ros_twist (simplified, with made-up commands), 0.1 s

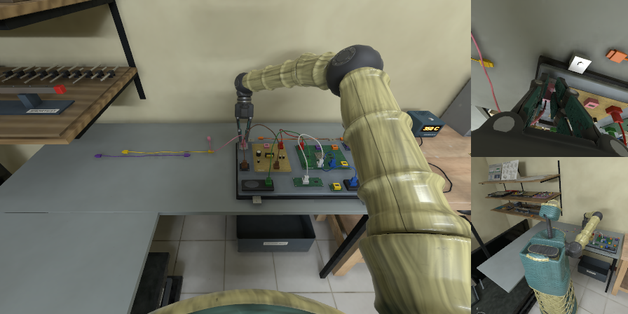R 870 -218 925, -42 10 -90, -22 -98 -1, 15. Base. Head -12 42. Camera 130 -18 1495, 72 -16 -67, -21 -98 0

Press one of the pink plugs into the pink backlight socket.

twist: {linear: {x: 0.000, y: -0.001, z: -0.026}, angular: {x: 0.00, y: 0.00, z: 0.00}}
gripper: {position: 0.000}
cmd_vel: {linear: {x: 0.000, y: 0.000}, angular: {z: 0.00}}
head: {pan: 0.00, tilt: 0.00}
